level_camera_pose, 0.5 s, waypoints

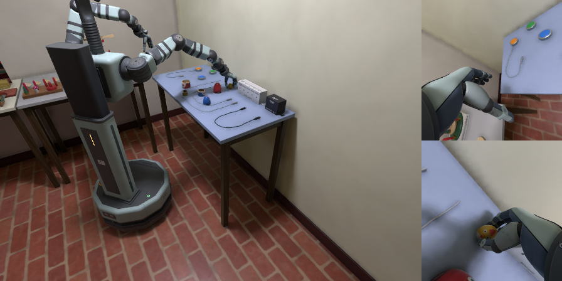R 117 637 1505, 1 100 0, 90 0 43, 29, tips 13 17 104, 17 58 105, 3 58 105, -10 52 102. L -433 399 1616, 0 100 0, -33 0 -94, 81, tips 13 10 103, 18 -89 104, 3 -89 105, -11 -90 102. Base. Camera 1416, -2 59 81, 100 3 0
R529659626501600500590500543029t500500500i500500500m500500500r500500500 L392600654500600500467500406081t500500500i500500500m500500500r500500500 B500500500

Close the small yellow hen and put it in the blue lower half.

R526643625500600500598500521014t501508499i500494498m500497499
